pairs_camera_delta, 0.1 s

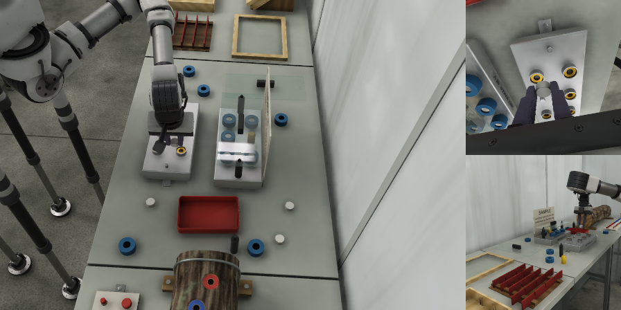R -159 -39 1119, -5 41 91, -100 -2 -4, 23. Base. Camera 968, 4 -62 -78

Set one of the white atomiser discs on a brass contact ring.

position x=+12 y=-1 z=+17 rotation rx=+0.2 ry=+0.2 rz=-0.1 grip=-4 | base forward=+0 left=+0 turn_left=+0.0
